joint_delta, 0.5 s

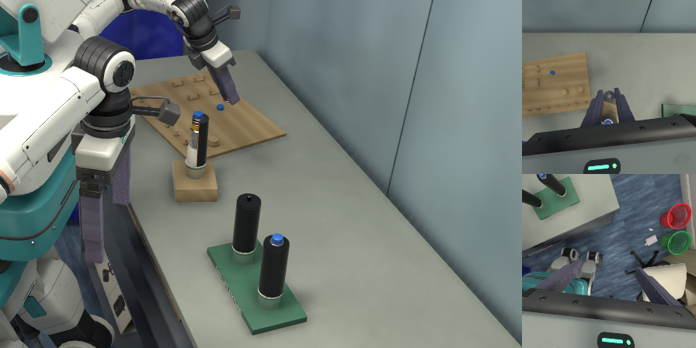R joints 141 63 -97 116 -50 113 -120, 300 -279 1152, 0 0 -100, 0 -100 0, 128. L joints 100 85 -81 133 -104 102 85, 385 415 1011, 34 30 -89, 66 -75 0, 26. Torso joints 333. Base. Camera 557 -1138 1864, -4 83 -56, 99 12 10

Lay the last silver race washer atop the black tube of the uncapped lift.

R501499501496501502499500 L591313502475612447372491 T498 B500500500
